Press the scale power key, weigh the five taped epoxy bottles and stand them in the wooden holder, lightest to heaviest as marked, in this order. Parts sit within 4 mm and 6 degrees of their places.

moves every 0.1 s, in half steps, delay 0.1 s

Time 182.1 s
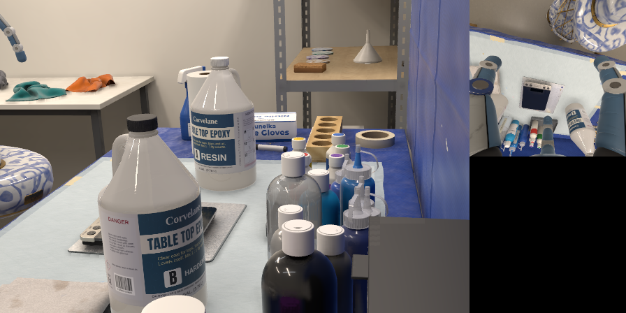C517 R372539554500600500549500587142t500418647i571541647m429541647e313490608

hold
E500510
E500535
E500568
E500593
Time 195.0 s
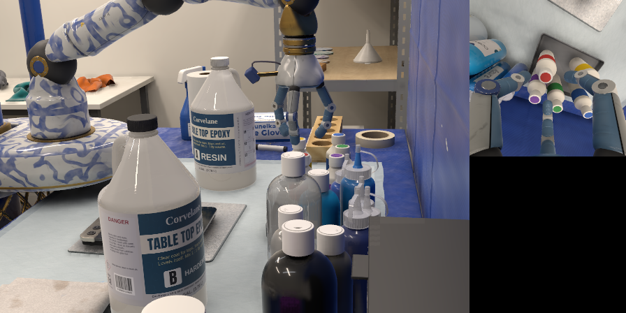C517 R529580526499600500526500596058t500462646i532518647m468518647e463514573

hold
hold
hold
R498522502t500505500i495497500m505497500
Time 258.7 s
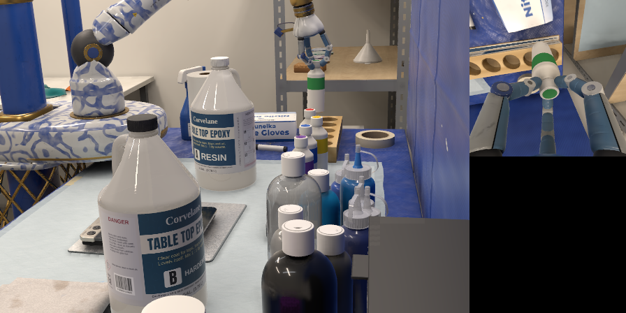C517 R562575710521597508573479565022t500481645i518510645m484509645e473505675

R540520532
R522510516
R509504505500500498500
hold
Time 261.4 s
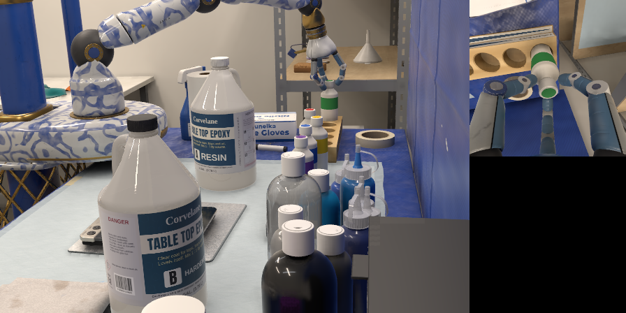C517 R569588712524597508572477566051t500466646i529517646m472516646e478518679

R494452483500498502500
R490452463498496502500m498501500
R480470434498496502500
R474488410498496500500
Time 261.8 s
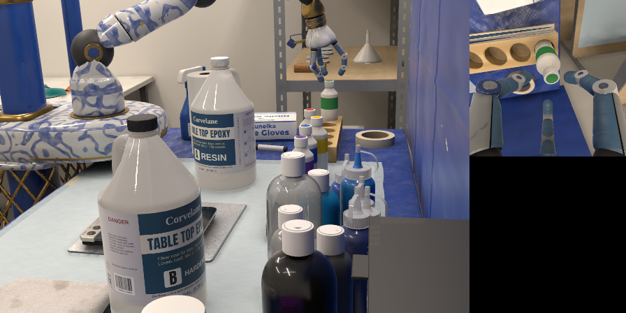C517 R566579705523597507571478567057t500463647i532518646m468518646e475509674

R470498397498496502500
R468500395496494502500
R468500395496494502500
R468498395498496502500
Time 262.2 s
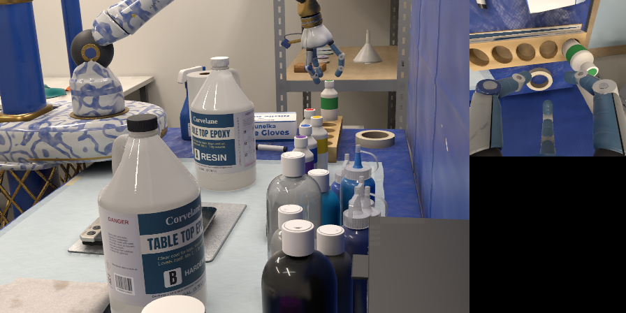C517 R561579686523597507568479570057t500463647i532518646m468519646e469496661

R470500393498496502500
R470502393496496502500
R470502395496496502500
R470500395496496502500
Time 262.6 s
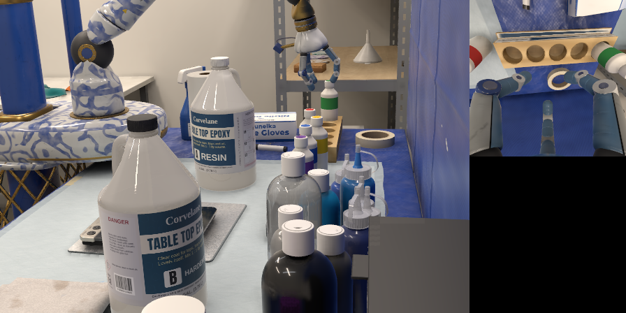C517 R554579663522597506566481572057t500463647i532518646m468519646e463490650

R470500395498496502500
R468500397498496504500
R471502399
R473504406
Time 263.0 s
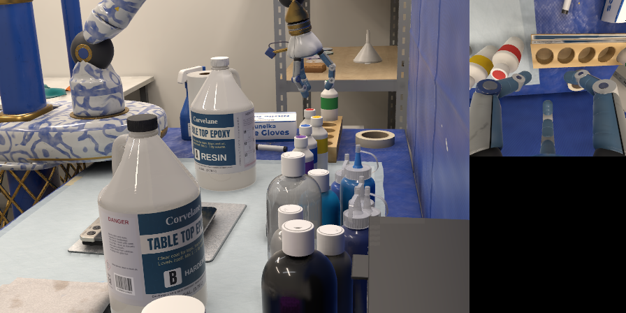C517 R547579641520598505564483575057t500463647i532518646m468519646e459487640

R480506428
R486508451
R493508477
hold
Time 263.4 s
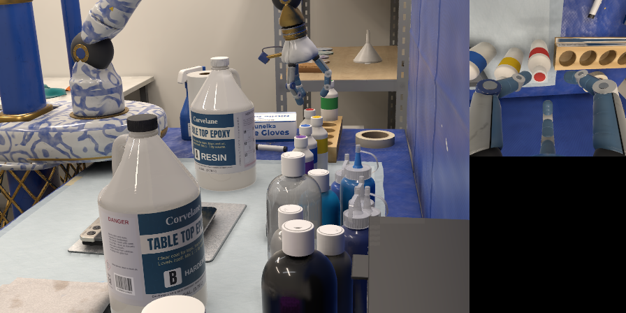C517 R543581627520598505564483575057t500463647i532518646m468519646e457487635

hold
hold
hold
R504524496t500503500i498499500m502499500
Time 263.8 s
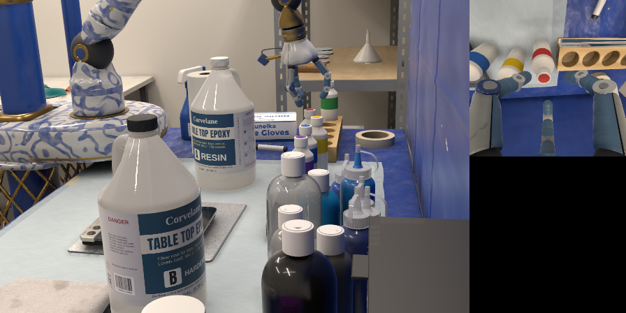C517 R543581627520598505565483575057t500463647i532518646m468519646e457487635

R505546491t500509500i494496500m507496500
R505550493t500512500i490495500m510494500
R502536498t500512500i491495500m510494500
R498518500t500512500i490495500m510494500
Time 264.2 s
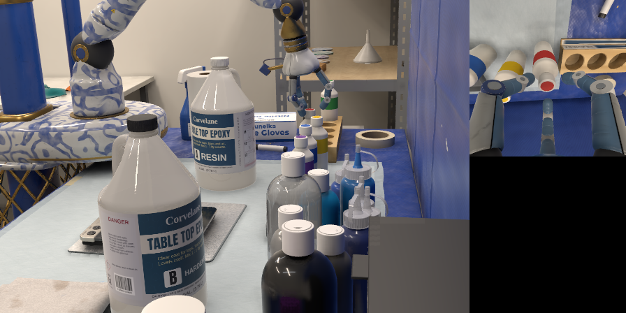C517 R544590626519598505565483575040t500473647i525515646m475515646e460490634

Rt500508500i490494500m510494500
Rt500506500i492495500m506497500
Rt500502499i500499500m502499499
Rt500512494i488493493m514492492
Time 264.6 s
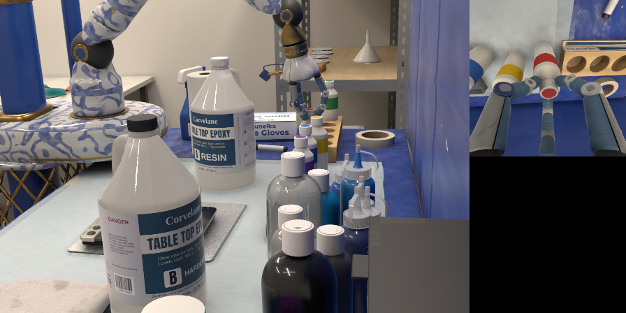C517 R544591626520598505565483575025t500481648i518510648m481511648e460490633

Rt500521488i477487484m525486483
Rt500527484i469482477m532481477
R500496500i470483478
R500480500t500525485m530482478
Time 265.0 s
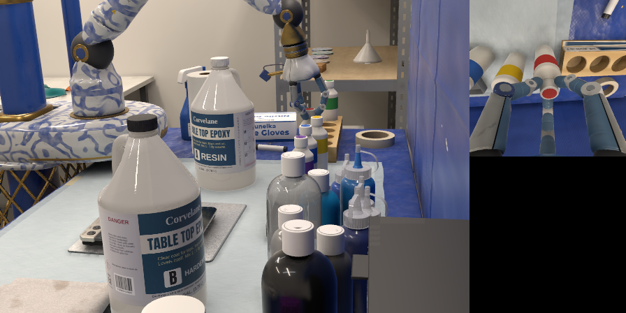C517 R544591626520598505565483575022t500483646i518510646m483510646e460490633

R502460504
R504438514
R507428527
R516444555
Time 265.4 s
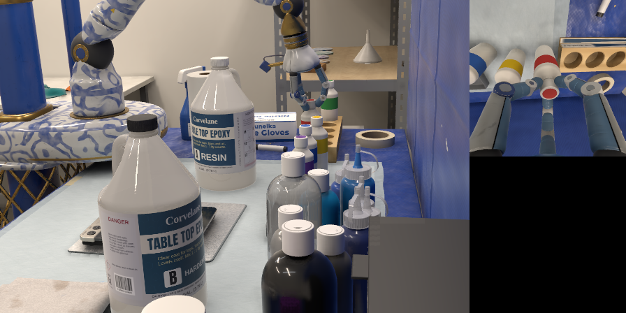C517 R544582628520598505565483574022t500483646i518510646m483510646e457487636

R523470580
R529488597
R529496601
R529498601
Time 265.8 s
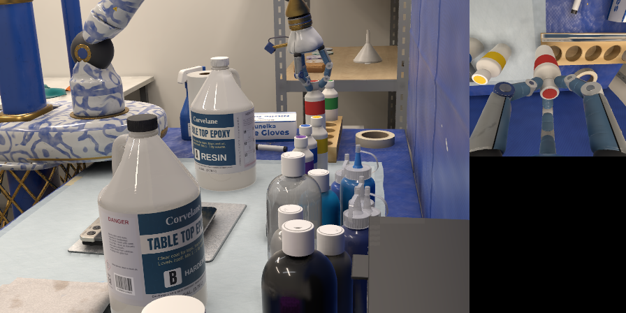C517 R550576645520598505565483575022t500483646i518510646m483510646e461488644

R529498601
R530498603500498498500
R528498604
R528498602
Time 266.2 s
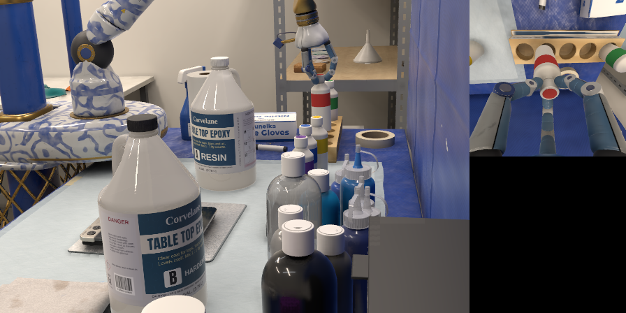C517 R556576666519598504564484575022t500483646i518510646m483510646e467493655

R528500602
R529500597t500524486i469484478
R526500590
R520502568
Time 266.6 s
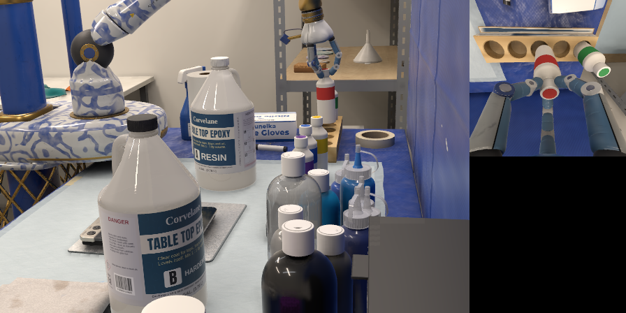C517 R562576688519598505564484575022t500483646i517510646m483510646e473502665

R513504547
R507504523
hold
hold
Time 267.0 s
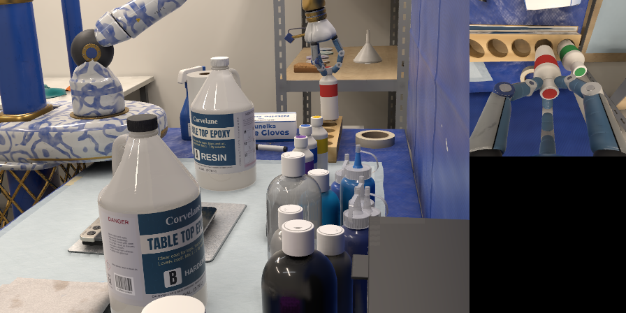C517 R565577696520598505564484575022t500483646i517510646m482510646e475507669

hold
hold
R498508498500500504500
R496520498501500510500
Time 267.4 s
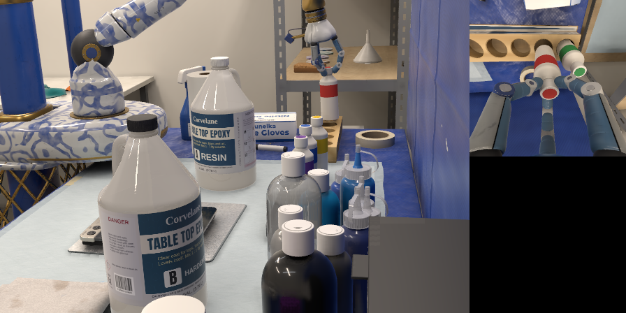C517 R565577696520598505564483575022t500483646i517510646m482510646e475507669

R498528498
R498530500
R498532500
R500538500
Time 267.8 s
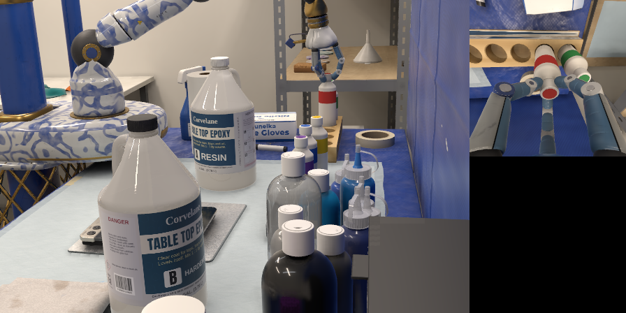C517 R564583696515599505565486575022t500483646i517510646m482510646e477511669

R502536498
R500528498
hold
R498502500
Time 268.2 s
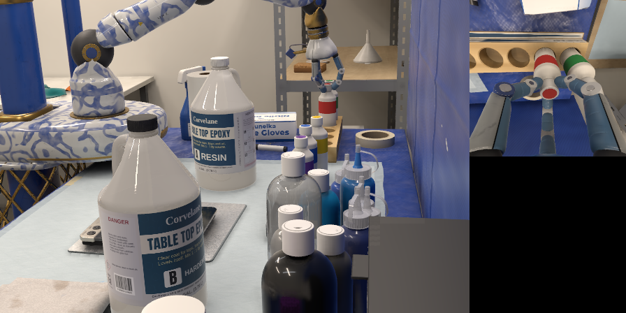C517 R564590696516599505565486575022t500483646i517510646m482510646e478512669

R500502500m531484478
R500502500
Rt500518490i476487484m524487485
Rt500506497i491495496m509495496
R500500500t500499500i500500501m500499500
Rt500499500i501501500m499500500
R500500500t500499500i501501500m499500500
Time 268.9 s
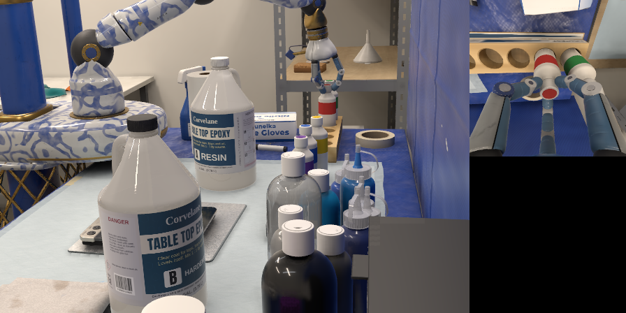C517 R564589696516599505565486575027t500481646i519511646m480511646e478512669

Rt500498500i501501500m499501500
Rt500493500i505503500m496503500
Rt500486500i511506500m489506500
R500496500t500485500i513507500m488507500
R500478500i509505500m491505500
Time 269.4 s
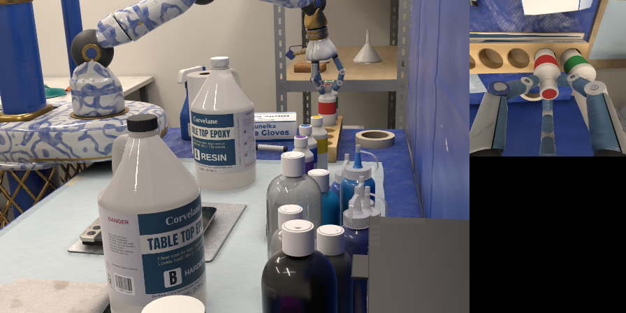C517 R564589696516599505565486575048t500468646i528516646m472516646e478512669

R500460496
R496450480500500502500m499501500
R491456459498502504500
R486472427
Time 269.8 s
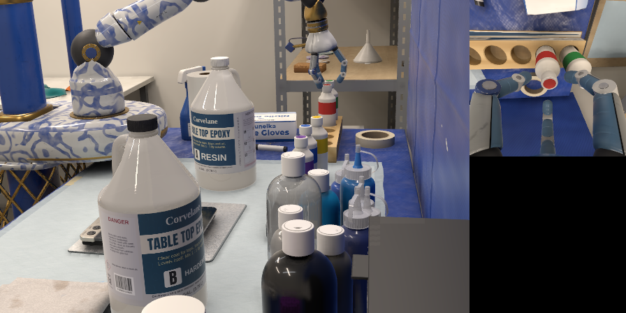C517 R564581693515599505565486575058t500464646i532519646m468518646e476508667

R479490406498500504500
R478498392498500504500
R478502390496500504500
R478502390496500504500
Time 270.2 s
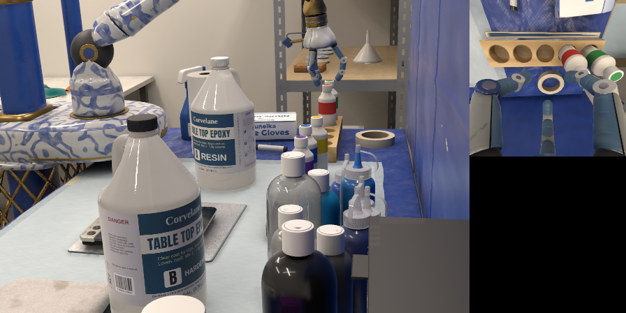C517 R560579673513599504566488575058t500463646i532519646m468518646e472500656

R477502388496500504500
R477502388496500504500
R480500390
R478502392498500504500
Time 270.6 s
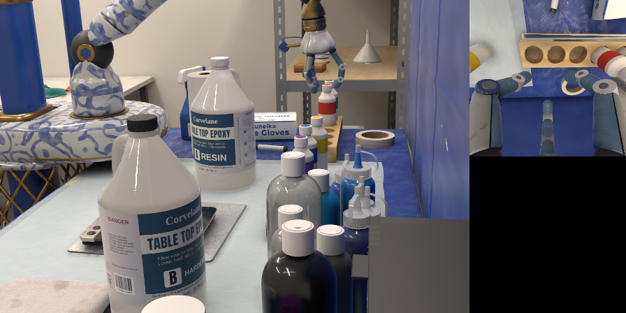C517 R554580647510599502566492575058t500463646i532519646m468518646e469496645

R478502390496500504500
R478502390496500504500
R478500390498500504500
R480502394
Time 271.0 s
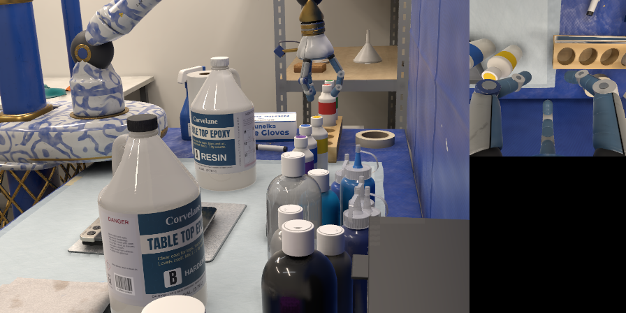C517 R549580626508600501566494575058t500463646i532519646m468518646e466496635

R481504402
R483508423498500500500
R488510449
R495508474
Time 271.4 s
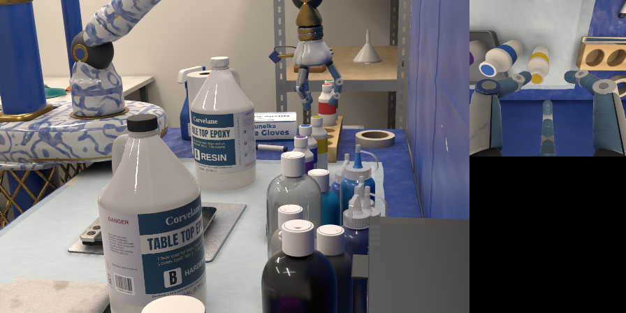C517 R545582607507600500566495575058t500463646i532519646m468518646e465498628

hold
hold
hold
hold
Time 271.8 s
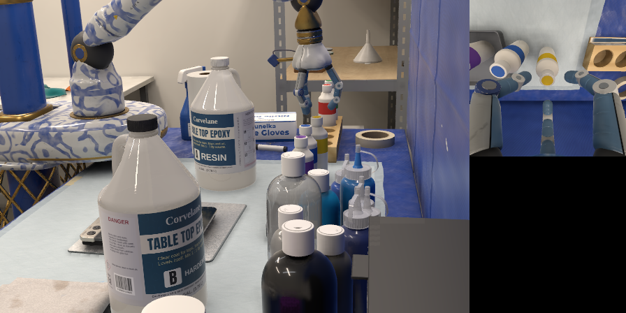C517 R545582605507600500566495575058t500463646i532519646m468518646e465498627

R502520500t500502500i498499500m502499500
R506540499t500508500i493496500m507496500
R506544499t500511500i490494500m510494500
R502532500t500511500i490494500m510494500
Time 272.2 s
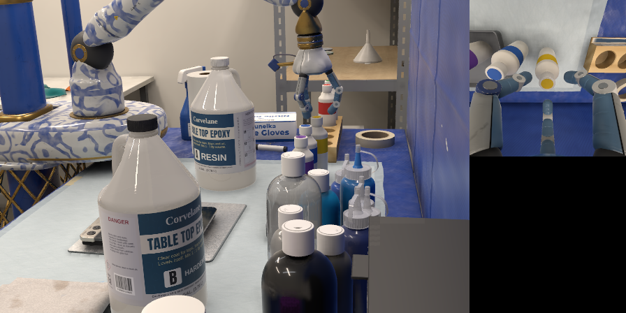C517 R546589605507600500566495575045t500470646i527516647m473515647e467501627

R498516500t500511500i490494500m510494500
Rt500511500i490494500m510494500
R500500500t500503499i496498498m505498498
Rt500508495i488493493m513493493
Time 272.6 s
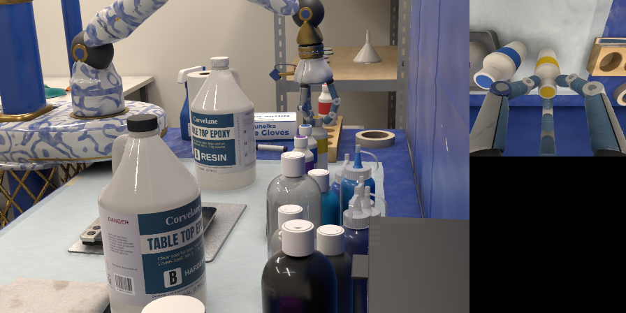C517 R546591605507600500566495575025t500480647i518510647m482511647e467501626

Rt500515491i480489487m521488486
Rt500517491i479488487m521487486
hold
R500494500m520488488
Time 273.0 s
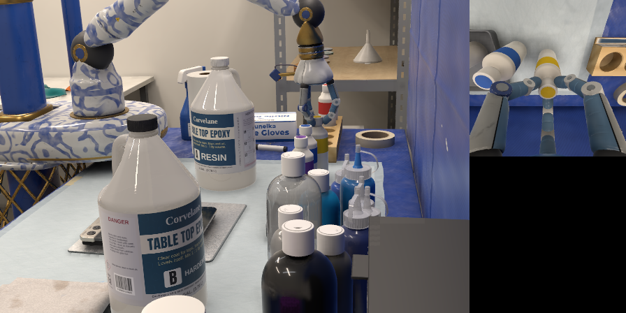C517 R546591605507600500566495575023t500481645i517509645m483510645e467502626

R500478504
R501460512i479489488
R506448538
R513444565t500517491i478488486m521487486
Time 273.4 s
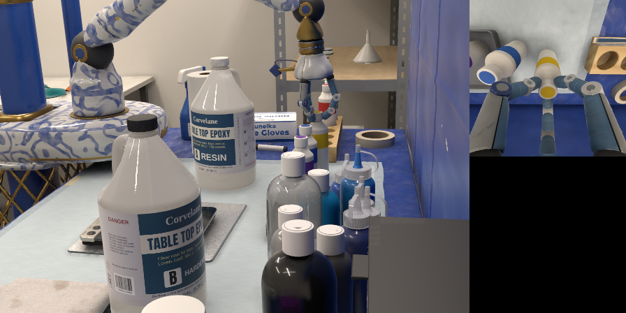C517 R546584609507600500566495575023t500481645i517509645m483510645e466499629

R518452589t500519490i475487484m524485484
R519462598t500522488i472485481m527484481
R520474604m527483481
R520482606
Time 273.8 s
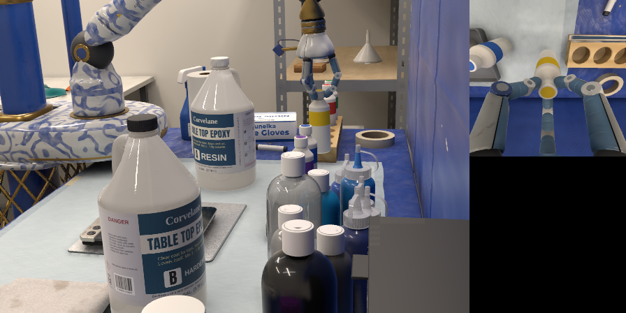C517 R550577626507600500566495575022t500481645i517509645m483509645e467496638

R522490608
R520496608
R520498604
R519498596
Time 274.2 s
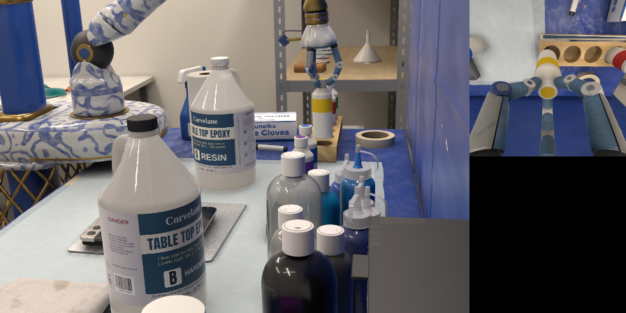C517 R555575649507600500566496575022t500481645i517509645m483509645e471499649

R514500575
R510504551
R505502524
R501500508
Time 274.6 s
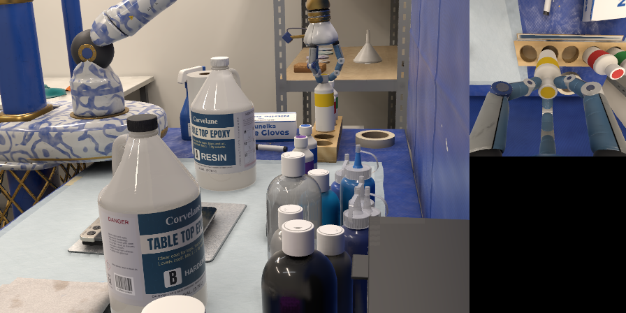C517 R558576663507600500566496575022t500481645i517509645m483509645e474502654

hold
hold
R498508498500500502500
R496520498
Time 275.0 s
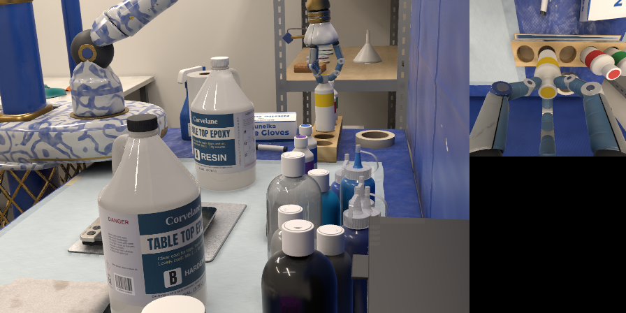C517 R558577663506600500566496575022t500481645i517509645m483509645e474502654

R496526498500500502500
R498526498
R500532500
R500538500
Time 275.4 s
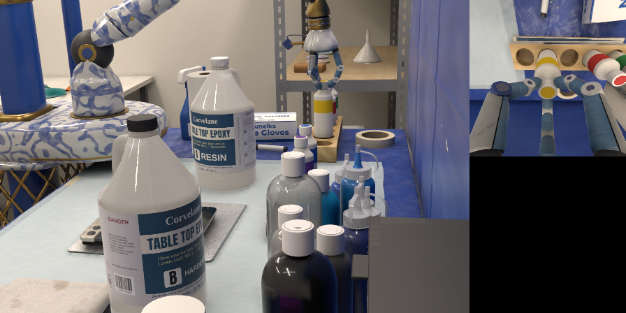C517 R557582663505600500566496575022t500481645i517509645m483509645e475504654

R500534500
R498526498
R498514500
hold
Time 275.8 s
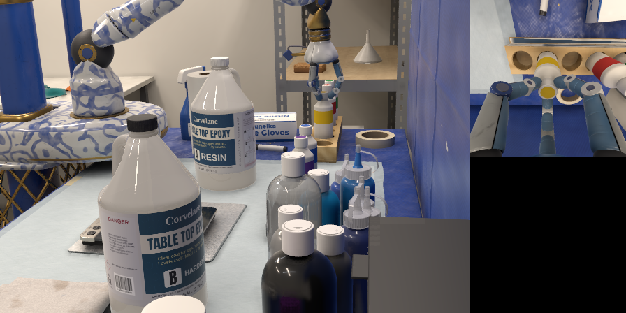C517 R557589663505600500566496575022t500481645i517509645m483509645e476505654

hold
Ri473484481
Rt500517491i479487487m521487487
Rt500506498i492495497m508495497
R500496500t500499500i500501500m499500500
Rt500499500i501501500m499500500
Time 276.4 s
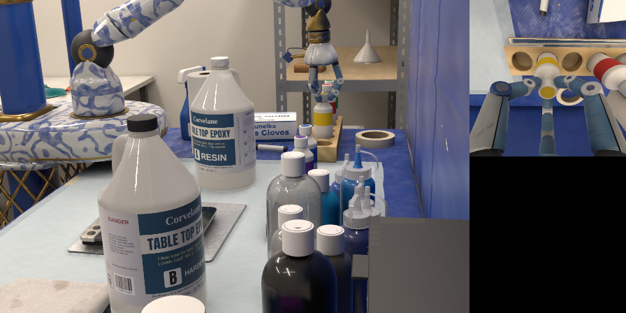C517 R557589663505600500566496575024t500480646i518510646m482510646e476505654

Rt500499499i501501499m499501499
Rt500498499i501501499m499501499
Rt500494500i505503500m495503500
Rt500487501i511506501m488507501
R500496500t500487501i512507501m489507501
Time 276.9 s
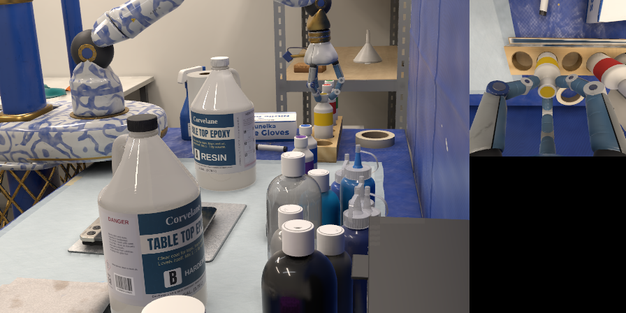C517 R557589663505600500566496575033t500475645i521512645m478512645e476505654

R500480498t500491501i509505501
R500460496m496503500
R494452481500500502500
R489456459
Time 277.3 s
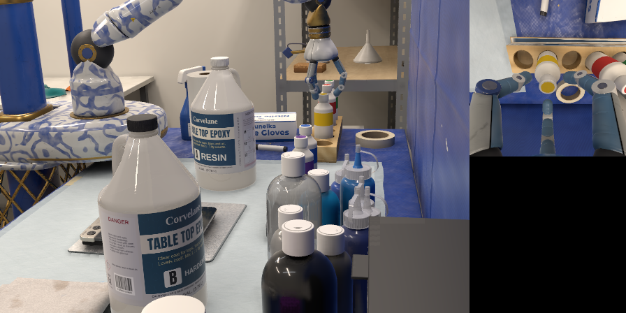C517 R557582662505600500566497575057t500464646i531518646m468518646e474503653

R482474430500500502500
R475492406500500502500
R472502394500500504500
R474502390498500504500
